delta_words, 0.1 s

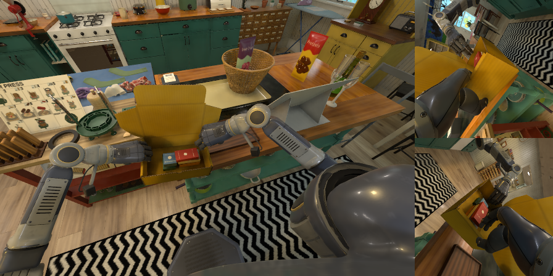R -3 481 347, -29 90 33, -92 -16 -36, 23, tips 15 28 124, 24 65 125, 7 66 125, -10 40 66, -22 40 59. L -247 515 302, 8 90 43, -98 16 -14, 4, tips 9 -34 122, 20 -53 123, 4 -53 126, -12 -55 122, -29 -59 110. Base. Head -17 51. Camera 638, 0 78 62, 100 0 0

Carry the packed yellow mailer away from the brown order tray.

R down 7 tipaway 0 close 1t500500500i500501500m500500500r500500500l500500500 L right 1 up 1 tipright 1 close 4t503475490i500507497m500504498r500503499l500504499 B500500500
